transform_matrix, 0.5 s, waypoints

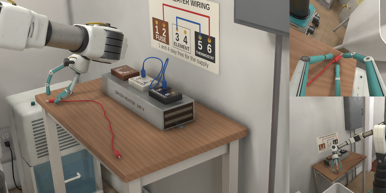R 390 288 25, -50 39 -77, 22 92 31, 36, tips 0 -24 200, 21 12 200, -21 12 199. Camera -251 -1286 719, 51 77 -40, 82 -57 -6
matrix: -0.836 0.224 -0.501 0.390 0.015 0.922 0.386 0.288 0.549 0.315 -0.774 0.025; gripper: 0.036; thumb: 0.000 -0.024 0.200; index: 0.021 0.012 0.200; middle: -0.021 0.012 0.199

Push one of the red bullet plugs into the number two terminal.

matrix: -0.837 0.227 -0.499 0.384 0.019 0.921 0.388 0.293 0.548 0.315 -0.775 0.014; gripper: 0.037; thumb: 0.000 -0.025 0.200
